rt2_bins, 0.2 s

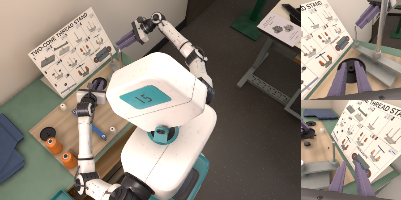R 592 -427 147, 56 63 -54, 75 -66 1, 24. L 536 -178 143, 39 -75 -53, -89 -46 -1, 21. Base. Camera -78 318 1334, 25 -41 -88, -84 -54 1

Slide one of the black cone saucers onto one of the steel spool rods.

0 128 128 128 128 128 128 208 102 109 145 128 127 103 238 128 128 128
